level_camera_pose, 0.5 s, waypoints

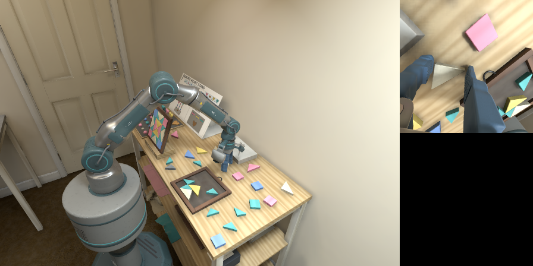R 119 817 896, -8 98 -16, -43 -18 -88, 65. Base. Camera 840, -1 55 84, 100 1 0
R530704474492598484457482412065 B500500500

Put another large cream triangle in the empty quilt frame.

R530704474492598485457483412054
